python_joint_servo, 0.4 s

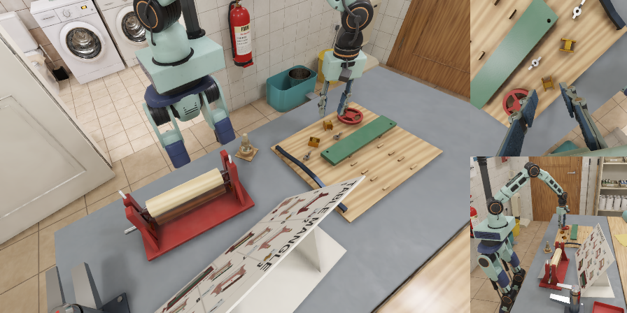R joints -33 48 8 89 -9 44 76, 464 346 911, 0 0 -100, -52 -85 0, 47. Torso joints 428. Base. Camera 848 -196 1407, -60 27 -75, 52 85 -11
arm.servo_j([-0.578, 0.833, 0.139, 1.550, -0.152, 0.768, 1.327])
arm.gripper.move(0.047)
torso.move(0.428)
base.move(0.000, 0.000, 0.000)

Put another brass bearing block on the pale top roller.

arm.servo_j([-0.574, 0.865, 0.141, 1.545, -0.163, 0.742, 1.332])
arm.gripper.move(0.039)
